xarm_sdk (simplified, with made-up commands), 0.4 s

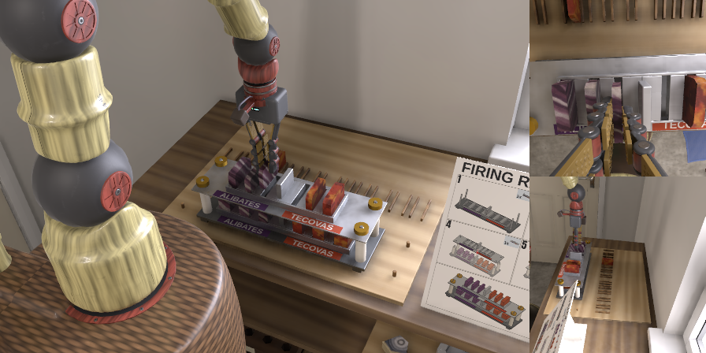R 473 -37 187, 0 0 -100, -3 -100 0, 9. Base. Camera -388 -516 956, 67 38 -63, 44 -90 -8
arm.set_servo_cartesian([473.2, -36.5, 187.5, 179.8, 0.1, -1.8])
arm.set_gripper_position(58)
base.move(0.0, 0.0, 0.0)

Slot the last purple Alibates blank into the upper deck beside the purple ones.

arm.set_servo_cartesian([473.3, -37.8, 183.4, 179.9, 0.2, -1.8])
arm.set_gripper_position(3)
base.move(0.2, -0.1, 0.0)
